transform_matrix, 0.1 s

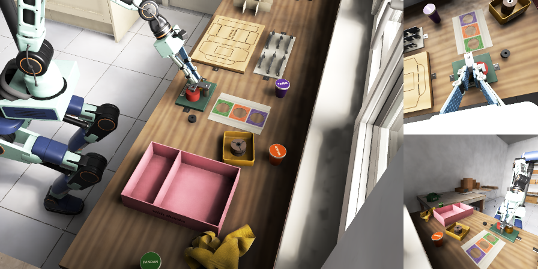R 592 -14 808, 53 -16 -83, -29 -96 0, 13. Base. Camera 672 -1063 1732, -3 65 -76, 100 6 2
matrix: 0.796 -0.286 0.533 0.592 -0.238 -0.958 -0.159 -0.014 0.557 0.000 -0.831 0.808; gripper: 0.013
base: 0.000 0.000 0.000

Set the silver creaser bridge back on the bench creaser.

matrix: 0.796 -0.286 0.534 0.592 -0.237 -0.958 -0.159 -0.014 0.557 0.000 -0.830 0.800; gripper: 0.007
